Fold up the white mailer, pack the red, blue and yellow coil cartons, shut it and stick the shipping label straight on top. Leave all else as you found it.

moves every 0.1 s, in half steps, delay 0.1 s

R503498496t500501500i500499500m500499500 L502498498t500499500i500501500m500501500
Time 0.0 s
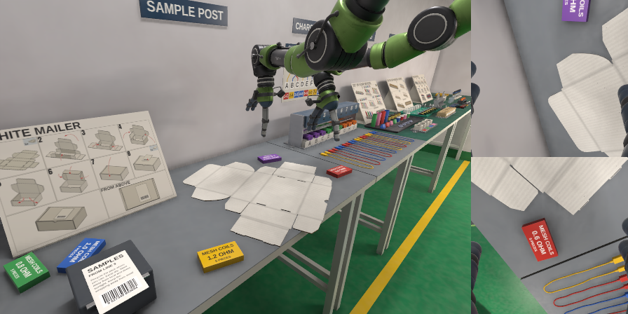C521 R583562482500600500465500594126t500425646i512574647m488574647e632479437 L521553494483588545531548418126t500575645i512426647m488426647e556491402

R495490515512500510500t500509500i500491500m500491500 L522490500504516501500t500491500i500509500m500509500
R486478546532498526500t500512500i500488500m500488500 L553480501510540500500t500488500i500512500m500512500
R487468563550496539500t500511500i500489500m500489500 L582472496516562499500t500489500i500511500m500511500
R502460559559494543500t500510499i500490499m500490499 L598468485516572499500t500489500i500511500m500511500
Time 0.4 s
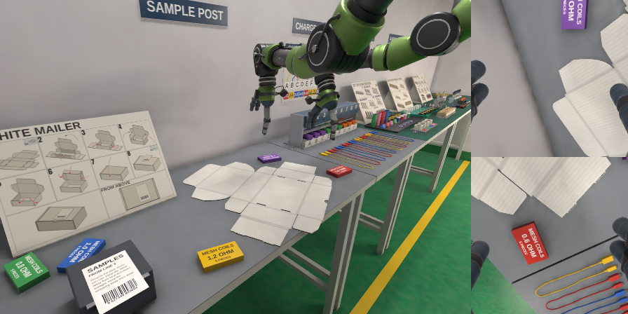C521 R581560487493599509465489593111t500435646i512563647m488563647e634482435 L525552495489587549521550416112t500565646i512436647m488436647e557492401

R524456537561492543500t500511500i500489500m500489500 L604470474516576501500t500489500i500511500m500511500
R552456503560490539500t500511500i500489500m500489500 L602474461514576500500t500489500i500511500m500511500
R576458471559490535500t500512500i500488500m500488500 L600480449512574502500t500489500i500511500m500511500
R599464434552488527500t500511500i500489500m500489500 L604486429510576502500t500489500i500511500m500511500
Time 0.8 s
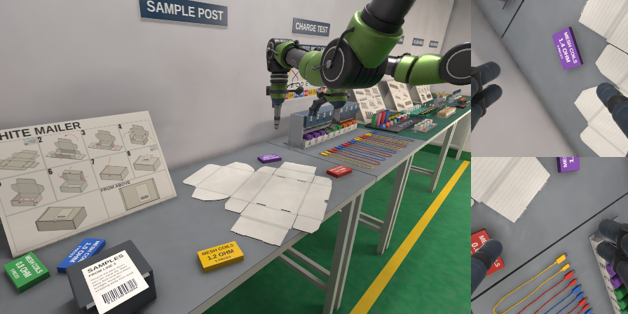C521 R584553493469587539468452582086t500448646i512551647m488551647e648500421 L542547491511582556486558419087t500552646i512449647m488449647e562500392

R614472406547490521500t500511500i500489500m500489500 L610490408508580501500t500489500i500511500m500511500
R621480387536490513500t500511500i500488500m500488500 L609496387506582501500t500489500i500511500m500511500
R622488375529490507500t500512500i500488500m500488500 L606500372504582501500t500489500i500512500m500512500
R620492373520492502500t500512500i500488500m500488500 L596506361502578502500t500488500i500512500m500512500
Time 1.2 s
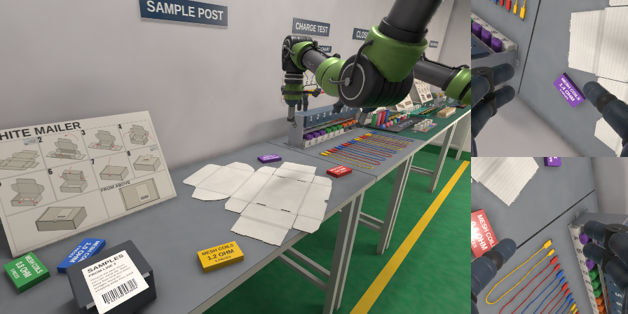C521 R604548477457570557470429564055t500463646i512535647m488535647e675515389 L562546474537580548450560438057t500537646i512464647m488464647e570509376

R616496370514492499500t500512500i500488500m500488500 L589510353500574502500t500488500i500512500m500512500
R612498370511492496500t500503499i500498499m500498499 L578512347496568501500t500487500i500513500m500513500
R610500369505492493500t500511497i500491498m500491498 L570512346494564501500t500487500i500513500m500513500
R610500369502492490500t500505500i500495500m500495500 L550508381494548499500t500494498i500505499m500505499
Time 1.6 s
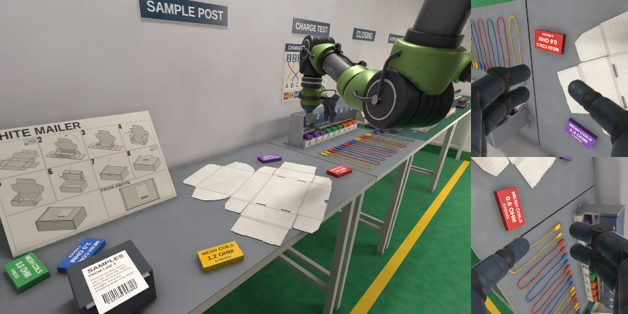C521 R622548456455566560466425557035t500473645i512526646m488526646e693513366 L575548450551581530429559462027t500522646i512478647m488478647e575514358

R610500369498494489500t500509498i500493499m500493499 L527504428t500497499i500502499m500502499
R609500367496494487500t500499501i500500501m500500501 Lt500494498i500505498m500505498
R606500371494494487500t500504499i500497499m500497499 Lt500485495i500512497m500512497
R580500402494496489500t500511496i500491497m500491497 Lt500500501i500500501m500500501
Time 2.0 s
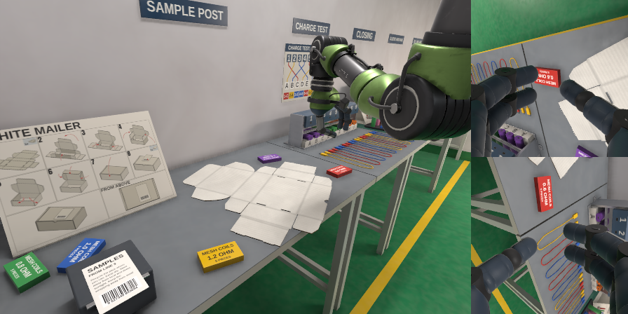C521 R640548435457570557459428557025t500479644i512521646m488521646e709503345 L579548440555581522425559470012t500514643i512485645m488485645e576515351

R547498443t500501500i500499500m500499500 L500500500t500499500i500501500m500501500
R518498477t500495502i500502501m500502501 Lt500506503i500497502m500497502
Ri500505502m500505502
hold
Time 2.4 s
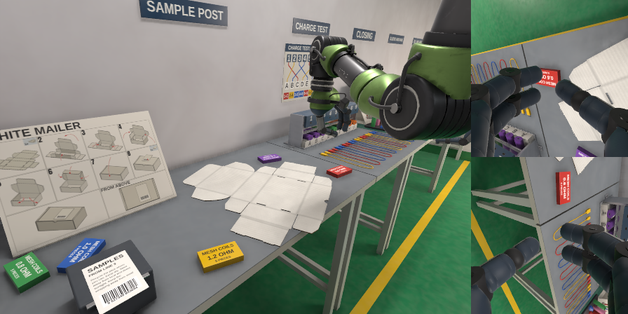C521 R646547428458572556457430558021t500480644i512519646m488519646e714499339 L579548440555581522425559470013t500515645i512485646m488485646e576515352

hold
Lt500501500 B501500502
R500500498 B503499508
B508497519
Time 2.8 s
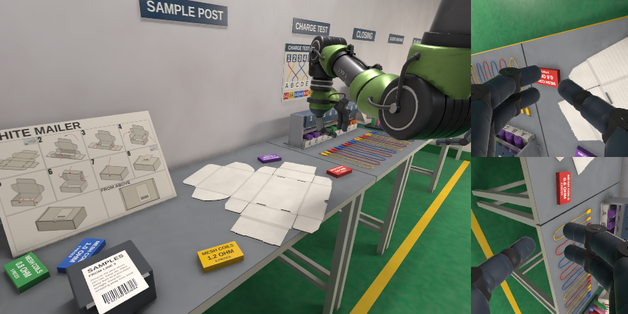C521 R645547428458572555457431557026t500478645i512521646m488521646e714498340 L578548440555581522425559469016t500517645i512484647m488484647e576515352

B513496532
B518495544
B522494554
B526493563
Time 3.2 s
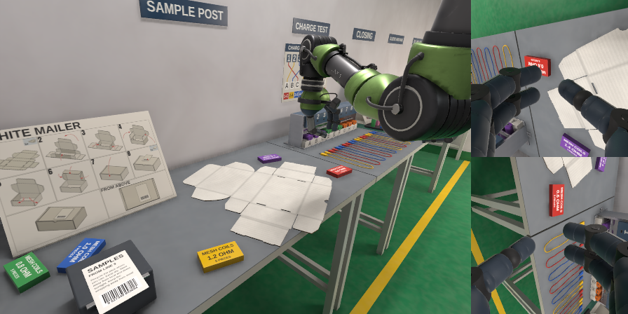C521 R637547434453572551451430553026t500478645i512521646m488521646e714498351 L569548440552581528429559463016t500517645i512484647m488484647e575515351

B529493570
B531492576
B533492580
B534492582
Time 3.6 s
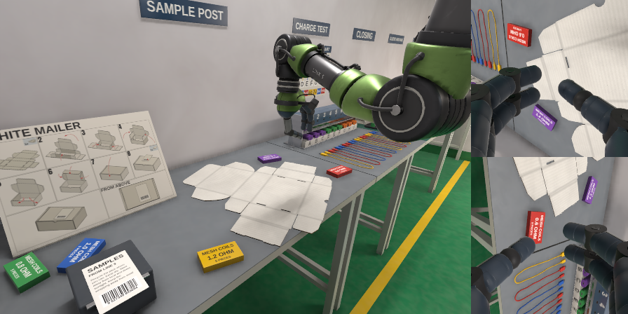C521 R613548446442572539440431540026t500478645i512521646m488521646e707499385 L546548436544581539439559447016t500517645i512484647m488484647e573515351

B534492582
B533492580
B531492576
B529492571
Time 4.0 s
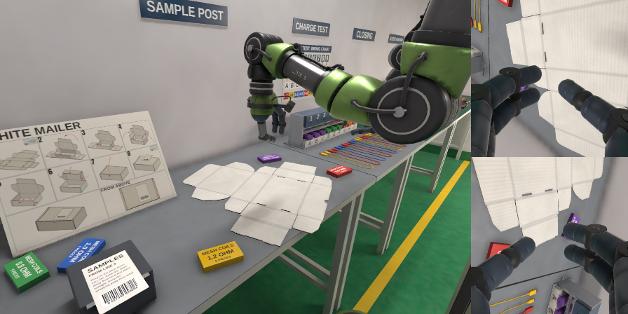C521 R588548452435572524433431526026t500478645i512521646m488521646e693499414 L524548427534581548453559434016t500517645i512484647m488484647e570515350

B526493564
B522494555
B518495545
B514496534
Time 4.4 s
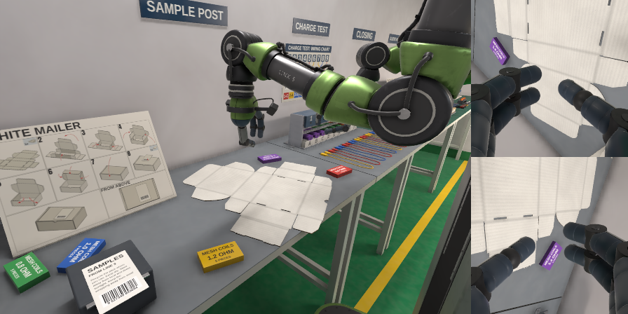C521 R571548453432572514429431515026t500478645i512521646m488521646e683498429 L512548418527581553464559428016t500517645i512484647m488484647e569515349

B509497522
B504499510
hold
hold
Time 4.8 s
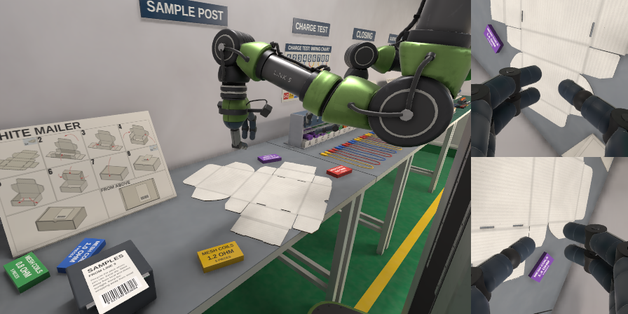C521 R565548452432572511429431511026t500478645i512521646m488521646e676498436 L508548414524581554468559426016t500517645i512484647m488484647e569515349

hold
hold
hold
hold
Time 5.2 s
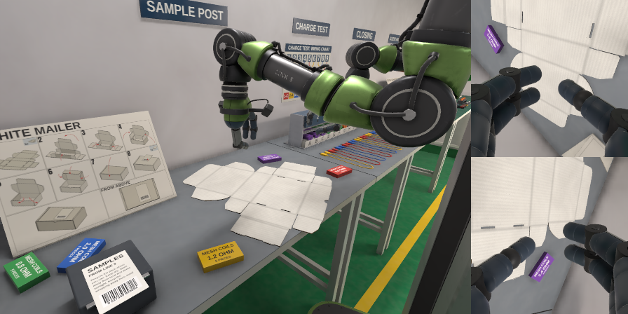C521 R565548452432572511429431511026t500478645i512521646m488521646e676499436 L508548414524581554467559426016t500517645i512484647m488484647e568515349

hold
hold
hold
R502502498 L502502498
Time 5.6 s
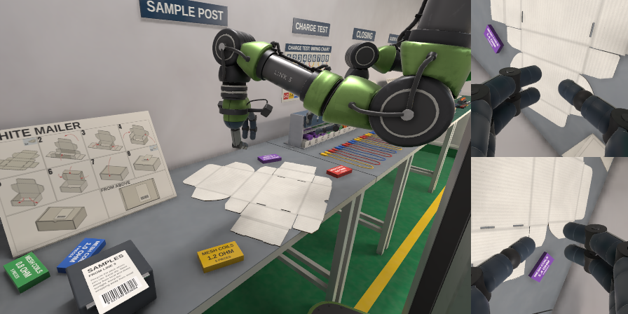C521 R565548452432572511429431511026t500478645i512521646m488521646e676499436 L508548414524581554467559426016t500517645i512484647m488484647e568515349

R502514498e500516500 L502514498e500516500
R500534500e500534500 L500534500e500534500
R500552500e500550500 L500552500e500550500
R500564500e500556500 L500564500e502556498
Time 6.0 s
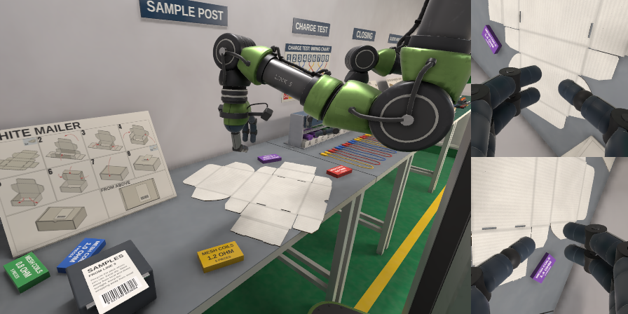C521 R565552452432572511429431511026t500478645i512521646m488521646e676502436 L508553414524581554467559426016t500517645i512484647m488484647e569519349

R500564498e500556500 L500564498e502556498
R502560498e500556500 L502558498e502556498
R502546498e500556500 L502544498e498556502
Re500540500 L502526498e498540502
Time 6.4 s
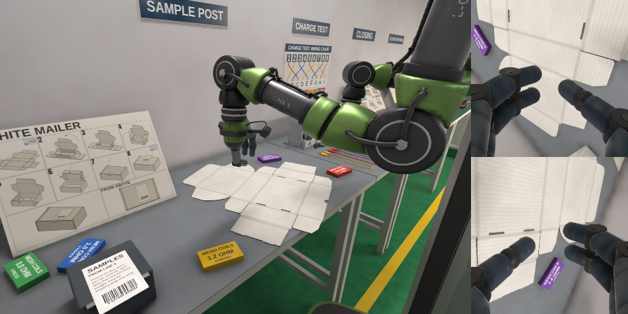C521 R565561452432572511429431511026t500478645i512521646m488521646e676509436 L508562414524581554467559426016t500517645i512484647m488484647e569526349

hold
hold
hold
hold
B497497499
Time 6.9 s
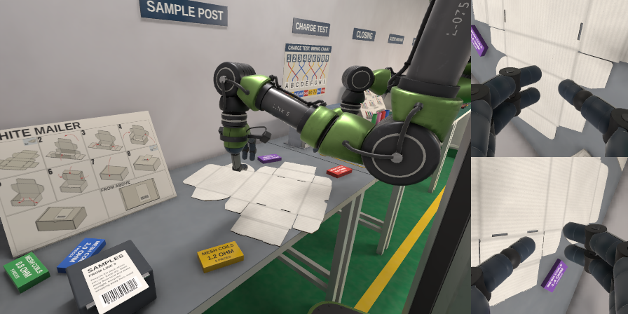C521 R565563452432572511429431511026t500478645i512521646m488521646e676514436 L508564414524581554467559426016t500517645i512484647m488484647e568531349

B490487498
B480475496
B474468495
B475469495
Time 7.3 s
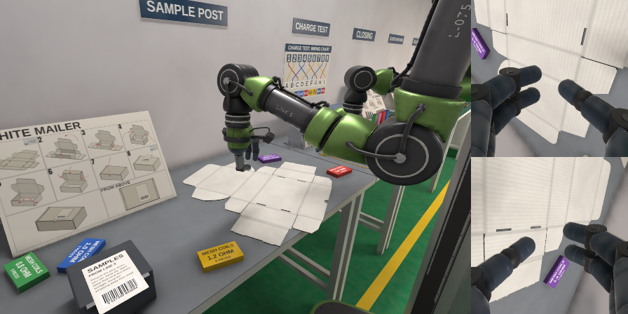C521 R572563455432572512428431512026t500478645i512521646m488521646e686514440 L515565418525580554467560427016t500517645i512484647m488484647e578531354

B483478496
hold
hold
hold
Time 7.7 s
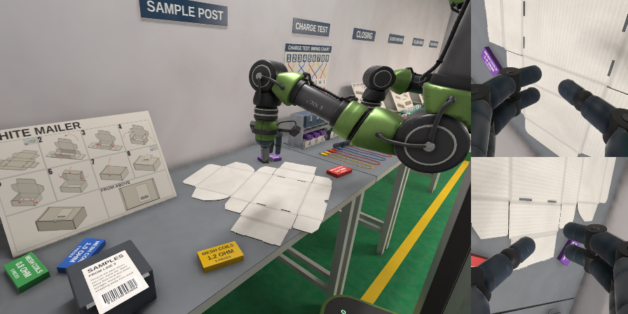C521 R586563462431571512430430513026t500478645i512521646m488521646e693514443 L528563425524581553465558426016t500517645i512484647m488484647e584531358

hold
hold
hold
hold
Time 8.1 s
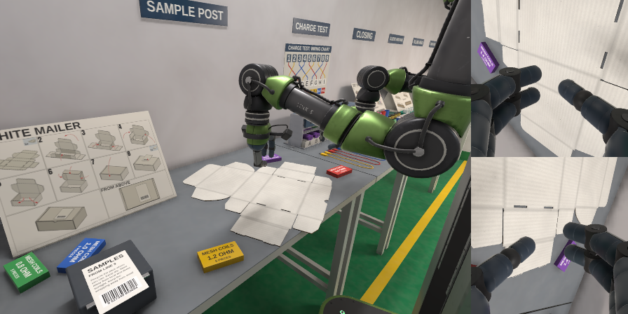C521 R581563460432572512429431512026t500478645i512521646m488521646e692514443 L523564423525580554466559427016t500517645i512484647m488484647e584531357

hold
hold
L494502497
hold
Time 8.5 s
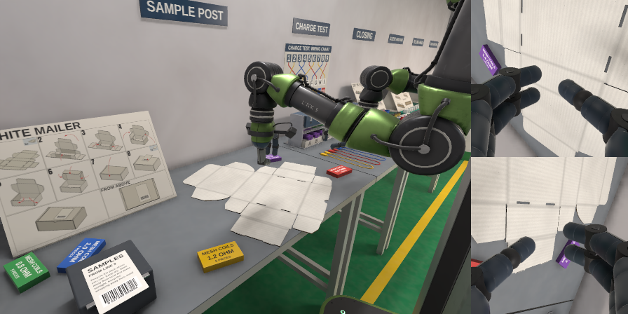C521 R582563461432572512429431512026t500478645i512521646m488521646e693514443 L525564424525581554466559427016t500517645i512484647m488484647e584531357

hold
hold
R506522487500502500500 L528524539
R507544471500504500500 L549550578498500502500
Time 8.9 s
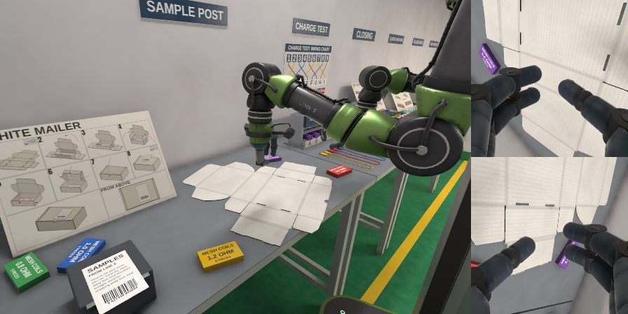C521 R582563461432572512429431512026t500478645i512521646m488521646e693514443 L524564424525581554466559427016t500517645i512484647m488484647e584531357

R509564459500506500500 L568572610
R510570455500506500500 L574576621498502502500
R512570455500506500500 L578578623498502502500
R512570455500506500500 L578580623498502502500
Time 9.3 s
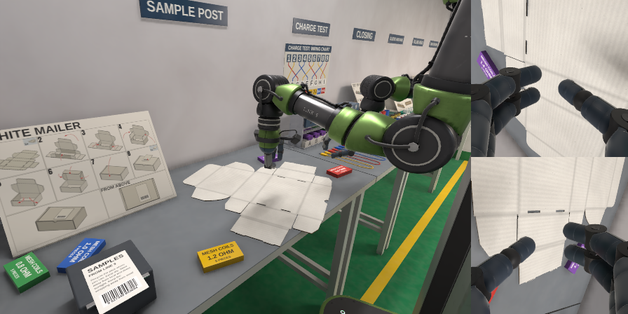C521 R583572455432572514429431514026t500478645i512521646m488521646e694514453 L533573438524582552466558426016t500517645i512484647m488484647e584530360

R512570453500506502500 L574580613498500502500
R510570453500506502500 L564582599498500502500
R510570453500506500500 L547578569
R510566455500506500500 L527574543
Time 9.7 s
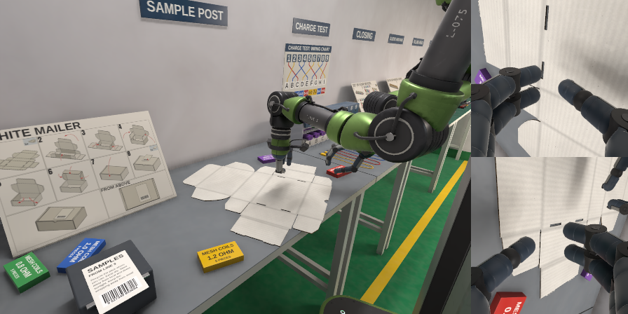C521 R585583449432572517430430517026t500478645i512521646m488521646e691514467 L545587457524583550465556425016t500517645i512484647m488484647e582529368

R508548467 L513570519
R505526481498502500500 L505564505
L502544498
R503502496
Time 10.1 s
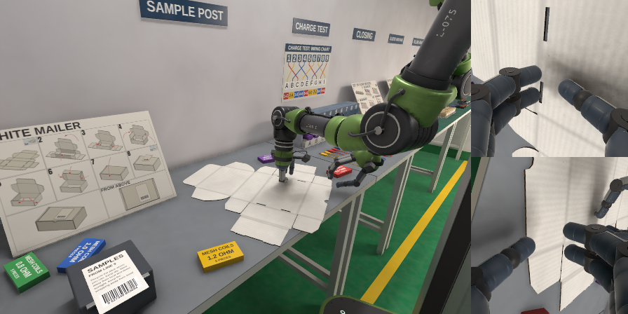C521 R586592443433572519431430519026t500478645i512521646m488521646e684516475 L548599463524583550464556425012t500513644i512484647m488484647e580528372

L502516498t500506503
L504512501t500509504
Lt500512505
Lt500514506
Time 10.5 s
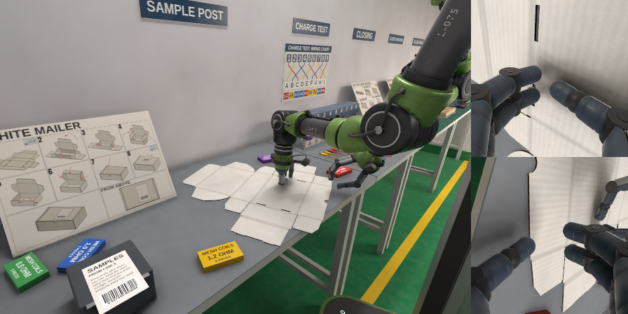C521 R586592443433572518431430519026t500478645i512521646m488521646e684516475 L547600462524583551464556425008t500509642i512484647m488484647e580528372

Lt500515506
R498500500 Lt500517506
R493512503 Lt500518506
R487524506 Lt500519507
R484532507 Lt500521507
